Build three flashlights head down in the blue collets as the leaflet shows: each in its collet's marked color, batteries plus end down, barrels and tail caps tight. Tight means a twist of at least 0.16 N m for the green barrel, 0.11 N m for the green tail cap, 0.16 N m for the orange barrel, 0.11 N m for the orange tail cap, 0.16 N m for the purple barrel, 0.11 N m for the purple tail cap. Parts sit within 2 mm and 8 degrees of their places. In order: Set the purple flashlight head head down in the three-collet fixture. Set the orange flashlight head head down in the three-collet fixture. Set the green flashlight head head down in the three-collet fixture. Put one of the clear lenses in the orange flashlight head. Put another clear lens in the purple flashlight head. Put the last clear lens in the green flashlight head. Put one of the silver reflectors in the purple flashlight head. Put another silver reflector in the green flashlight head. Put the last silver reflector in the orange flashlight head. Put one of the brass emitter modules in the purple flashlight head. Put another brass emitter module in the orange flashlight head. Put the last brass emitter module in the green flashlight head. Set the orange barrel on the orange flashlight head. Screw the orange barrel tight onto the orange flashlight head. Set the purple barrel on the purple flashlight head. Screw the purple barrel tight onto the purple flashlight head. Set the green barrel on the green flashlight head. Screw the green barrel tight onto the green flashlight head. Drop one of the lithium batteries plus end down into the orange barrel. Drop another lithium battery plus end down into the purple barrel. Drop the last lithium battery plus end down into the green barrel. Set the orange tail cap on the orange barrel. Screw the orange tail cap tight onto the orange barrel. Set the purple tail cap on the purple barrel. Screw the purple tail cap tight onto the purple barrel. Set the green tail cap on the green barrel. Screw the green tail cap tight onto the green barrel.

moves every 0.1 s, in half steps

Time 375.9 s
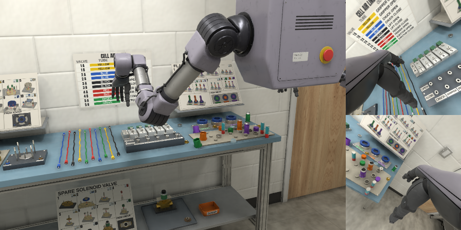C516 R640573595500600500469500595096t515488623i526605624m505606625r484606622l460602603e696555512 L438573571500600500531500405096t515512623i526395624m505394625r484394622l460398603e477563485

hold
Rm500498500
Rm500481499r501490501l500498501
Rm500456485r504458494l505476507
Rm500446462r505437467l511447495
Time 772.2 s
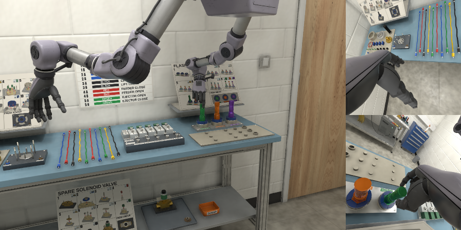C516 R536596640499600500501500400022t515521624i523573626m505543574r489540566l473538559e567517599 L388563487532593481578463449096t515512623i526395624m505394625r484394622l460398603e465518451

R499496493500406497500
R499498496500428497500
R499498499500456497500
hold
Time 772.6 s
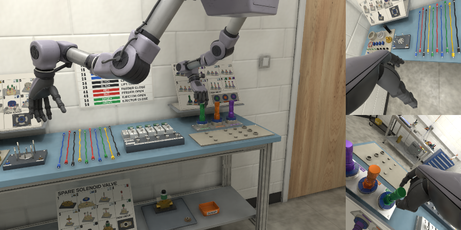C516 R535596639499600500544500410022t515521624i523573626m505543574r489540566l473538559e556516596 L388563487532593481578463449096t515512623i526395624m505394625r484394622l460398603e465518450

hold
hold
R499500501i500499500
Rt500504500i499495500
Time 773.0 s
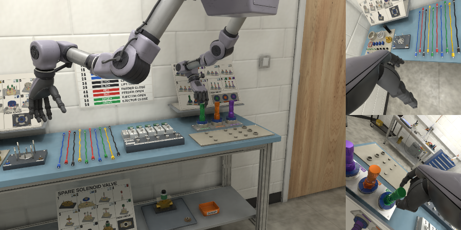C516 R535596639500600500544500410022t515521624i523572626m505543574r489540566l473538559e555516596 L388563487532593481578463449096t515512623i526395624m505394625r484394622l460398603e465518450

R499500501500502500500
R500500500t500504500i499495500
Rt500503501i499495500
R500500500500504500500t500503501i499494500
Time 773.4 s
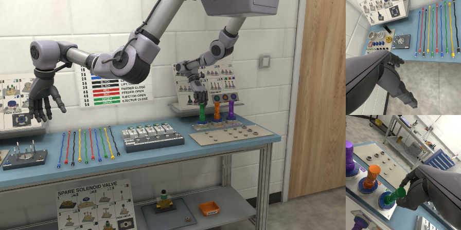C516 R535596639500600500543500410015t515525625i522566626m505543574r489540566l473538559e555516596 L388563487532593481578463449096t515512623i526395624m505394625r484394622l460398603e465518450

R500500500500520500500t501500500i500498499
R500500503500542500500t501505498i500494498m500500499r500500499
R501502504500572500500t501510497i499491497m500500497r500500497l500500498
R500500506500596500500t501512497i499489497
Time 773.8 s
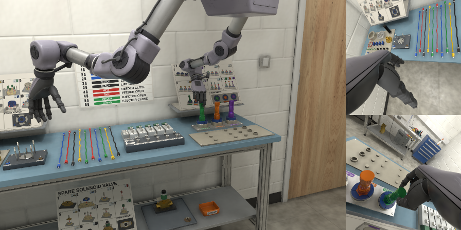C516 R535596639500600500516500401013t514526624i522565625m505544573r489540565l473538559e560516598 L388563487532593481578463449096t515512623i526395624m505394625r484394622l460398603e465518450

R501500504500610500500t502510498m500500497r500500497l500500497
R503500503500614500500t503510498i499488497m500500497r500500497
R503500503500616503500t503511498i499489497m500500497r500500497l500500498
R503500503500614503500m500500497r500500497l500500498
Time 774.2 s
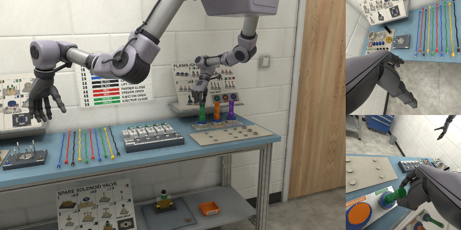C516 R536596640502600501434502425013t514526624i522565626m505544568r489540560l473538555e583520597 L388563487532593481578463449096t515512623i526395624m505394625r484394622l460398603e465518450

R504500502500612503500
R504502502500612503500m500500497r500501497l500501498
R506502500501612501500
R506502500501612501500m500500497r500501498l500501498
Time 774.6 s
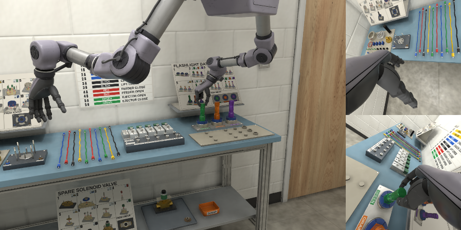C516 R536596641502600499400502494013t514526624i522565626m505544565r488541557l473539553e605522587 L388563487532593481578463449096t515512623i526395624m505394625r484394622l460398603e465518450

R506502497503614503500
R506502497504612502500t503511497m500501498r500501499l500501498
R503502497503608500500
R502502496503610500500
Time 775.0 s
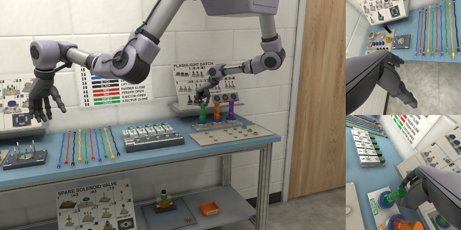C516 R537596640500600498425501566013t514526624i522565626m505545563r488542556l472540551e609527570 L388563487532593481578463449096t515512623i526395624m505394625r484394622l460398603e465518450

R502502496503612500500
R502502493503612497500
R500502494503612497500
R500502494503614497500
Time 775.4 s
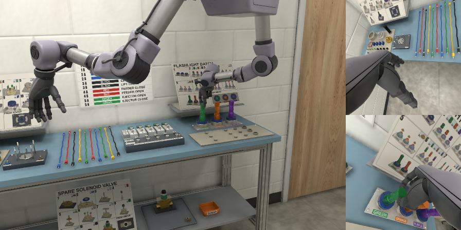C516 R537596639499600499494501600013t514526624i522565626m505545563r488542556l472540551e596532556 L388563487532593481578463449096t515512623i526395624m505394625r484394622l460398603e465518450

R499502496502612496500
R497502494500610497500
R496500496500594497500
R499500496502572496500
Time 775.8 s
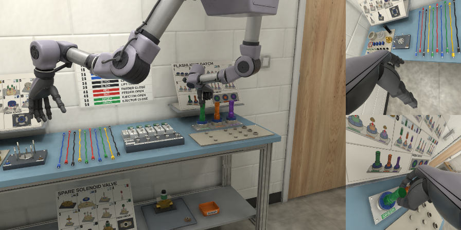C516 R537596639499600500560501580013t514526624i522564626m505545563r488542556l472540551e578533558 L388563487532593481578463449096t515512623i526395624m505394625r484394622l460398603e465518450

R500500497500542497500
R499500499500518497500
hold
R500500500
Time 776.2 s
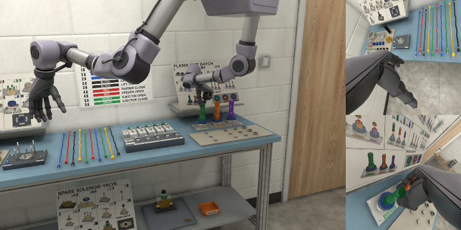C516 R537596639500600500570499572013t514526624i522565626m505545563r488542556l472540551e572533560 L388563487532593481578463449096t515512623i526395624m505394625r484394622l460398603e465518450

Rt504513497i499487496
Rt505523493i498478491m500500502r500500501l500500501
R500500500500502500500t506535486i497467484m500500501
R500500500500508500500i497467483
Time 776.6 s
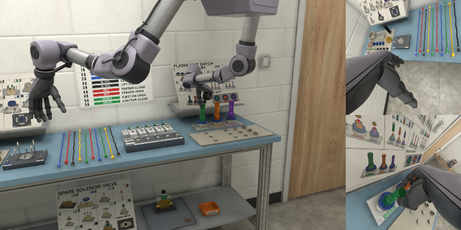C516 R537596639500600500570500571012t513527624i522564625m505545564r488542557l472540552e572533560 L388563487532593481578463449096t515512623i526395624m505394625r484394622l460398603e465518450

R500500500500514500500t507535485i497466483r500501499
R501502499500520500500t508535485m500500499l500501499
R500502497500524500500
R499500499500528500500
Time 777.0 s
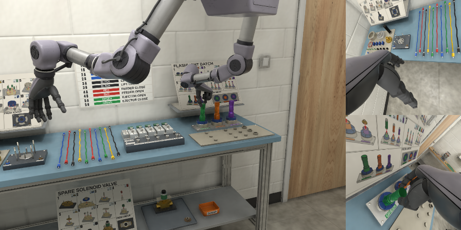C516 R537596638500600500580500560011t511528623i522564625m505545563r488543556l472541551e570532562 L388563487532593481578463449096t515512623i526395624m505394625r484394622l460398603e465518450

R499502499500528500500
R499500499499528499500
R500500497499528499500
R499500499500528500500t510534485i497466482
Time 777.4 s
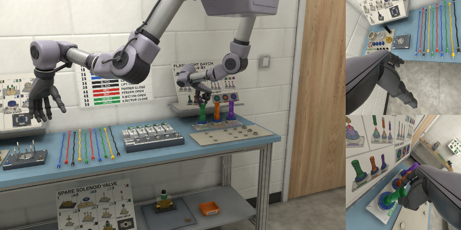C516 R537596638500600500590500543011t511528623i522564625m505545563r488543556l472541551e565531566 L388563487532593481578463449096t515512623i526395624m505394625r484394622l460398603e465518450

R500502500500528500500
R500500500500528500500
R500500500500528500500
R499502499500528500500t511534485
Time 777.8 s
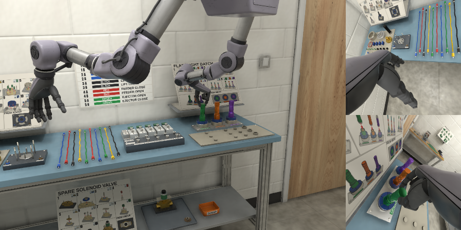C516 R537596638500600501597500524011t512528623i522564625m505545563r488543556l472541551e562529569 L388563487532593481578463449096t515512623i526395624m505394625r484394622l460398603e465518450

R499500499499528499500
R499500499499528499500
R500500500500528500500
R499502499500528500500
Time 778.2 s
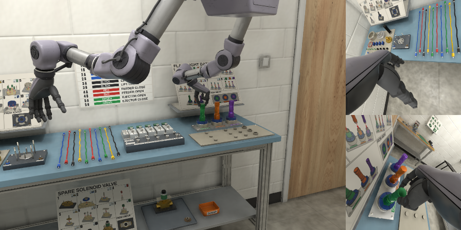C516 R536596638501600500600499507011t513528624i522564625m505545563r488543556l472541551e558527574 L388563487532593481578463449096t515512623i526395624m505394625r484394622l460398603e465518450

R499502499500528500500
R499500499499528501500
R499502499499528501500
R499502499499524501500
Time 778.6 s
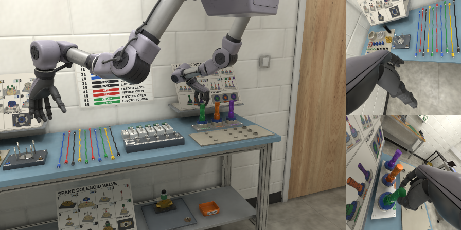C516 R536596638500600500599500485011t512528624i522564625m505545563r488543556l472541551e556525578 L388563487532593481578463449096t515512623i526395624m505394625r484394622l460398603e465518450

R499502499499516499500
R499500499500510500500
R499500499500510500500
R501500499500498500500t512535485
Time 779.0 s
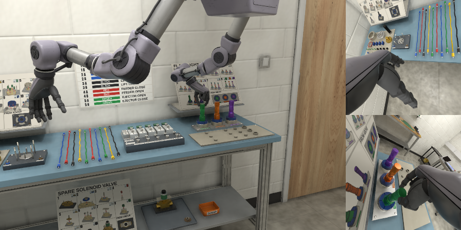C516 R536596638501600500598499478011t512528624i522564625m505545563r488543556l472541551e555524580 L388563487532593481578463449096t515512623i526395624m505394625r484394622l460398603e465518450

hold
hold
hold
hold
R500502500500498500500t506519494i498482493
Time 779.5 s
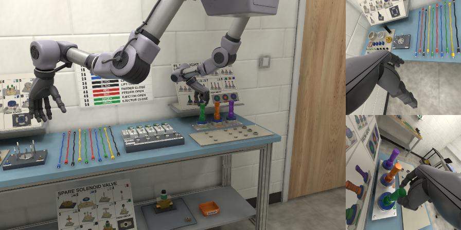C516 R536596638501600500598499481011t513528624i522564625m505545563r488543556l472541551e555525579 L388563487532593481578463449096t515512623i526395624m505394625r484394622l460398603e465518450

Rt499500500i500499500
Rt500499500i500501500
R500500500500502500500
Rt501500500
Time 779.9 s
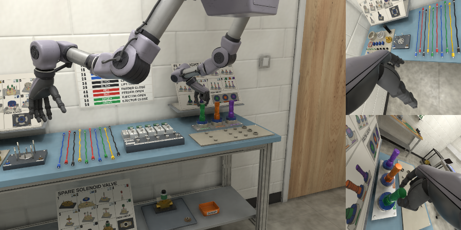C516 R536596638501600500598499482015t512526624i522566626m505545563r488543556l472541551e555525579 L388563487532593481578463449096t515512623i526395624m505394625r484394622l460398603e465518450

R500500500500502500500t501500500i500501500
R499500501499502501500t501496500i500504500m500500501
R497500503t503492500i501508500m500499505r500498504l500498504
Rt503494500m500500506r500499505l500499504
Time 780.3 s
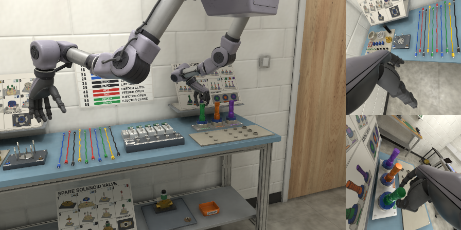C516 R536596638500600500598500481023t514520624i523572626m505544566r488542558l472539553e555524580 L388563487532593481578463449096t515512623i526395624m505394625r484394622l460398603e465518450

Rt502498500i500502500m500500506r500499505l500499504
Rm500500506r500499505l500499504
Rt500501500m500499505r500499504l500499504
R500498500i500501500r500499504l500499503
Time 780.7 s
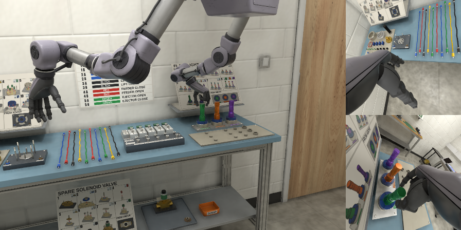C516 R536596638500600500598500481023t515520624i523572626m505543573r489541564l473538558e554524580 L388563487532593481578463449096t515512623i526395624m505394625r484394622l460398603e465518450

R501486499501498501500l500499502
R503472492501496501500
R514466462500488500500
R522468430499478499500
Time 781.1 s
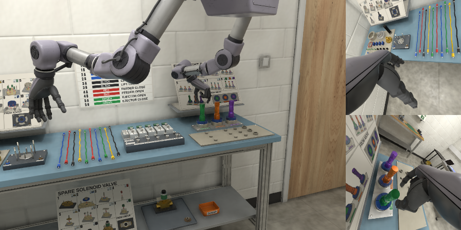C516 R537590634500600500599500487024t515520624i523574626m505543574r489540566l473537559e558527576 L388563487532593481578463449096t515512623i526395624m505394625r484394622l460398603e465518450

R532482402499472499500
R532492396500468500500
R532500396500468500500
R530504406500470500500
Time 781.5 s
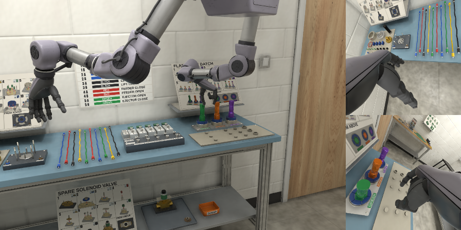C516 R544589613500600500600500509024t515520624i523574626m505543574r489540566l473537559e570533553 L388563487532593481578463449096t515512623i526395624m505394625r484394622l460398603e465518450

R521514437500480500500
R511520465500490500500
R503516489500496500500
hold
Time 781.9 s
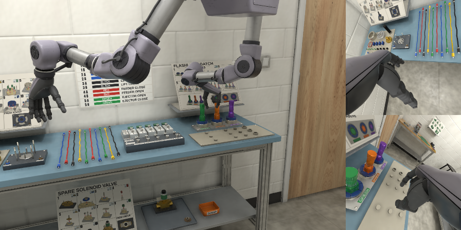C516 R546592607500600500599500516024t515520624i523574626m505543574r489540566l473537559e574533542 L388563487532593481578463449096t515512623i526395624m505394625r484394622l460398603e465518450

hold
hold
hold
hold
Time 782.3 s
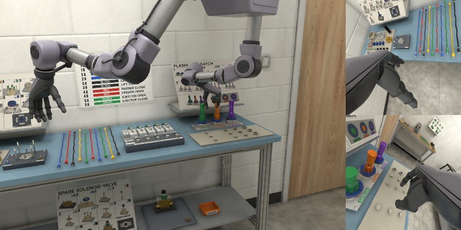C516 R546592607500600500599500516024t515520624i523574626m505543574r489540566l473537559e574533542 L388563487532593481578463449096t515512623i526395624m505394625r484394622l460398603e465518450

hold
hold
hold
hold
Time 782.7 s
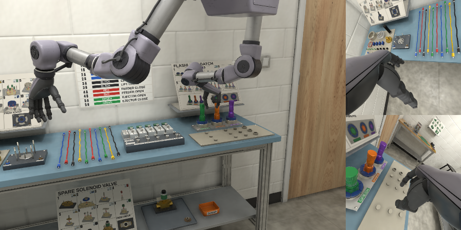C516 R546592607500600500599500516024t515520624i523574626m505543574r489540566l473537559e574533542 L388563487532593481578463449096t515512623i526395624m505394625r484394622l460398603e465518450

done
